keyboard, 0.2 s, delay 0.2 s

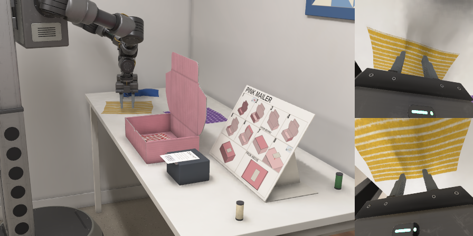R -250 595 2177, 0 100 0, 99 0 11, 44. L -270 595 2374, -1 100 0, 99 1 10, 44. Base. Camera 1412, 0 29 96, 100 -1 0

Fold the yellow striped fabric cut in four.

R> a1 f3 L> f4 w1
